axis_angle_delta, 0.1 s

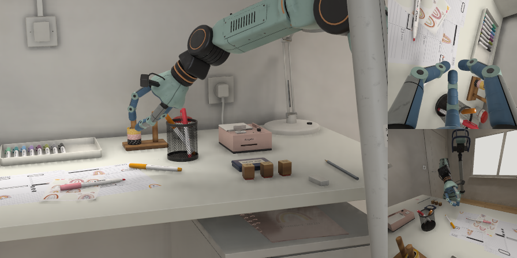R 618 438 127, 41 57 -72, 91 -17 38, 12, tips 0 -13 148, 17 10 147, -7 5 147. Camera -855 698 423, 95 -25 -21, -26 -97 -2

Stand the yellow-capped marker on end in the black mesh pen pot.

position: 0.1 0.1 0.0; rotation: -0.13 -0.95 -0.28 0.2; gripper: 1.2; thumb: 0.0 -0.1 -0.1; index: 0.0 0.0 0.0; middle: -0.1 0.0 0.0
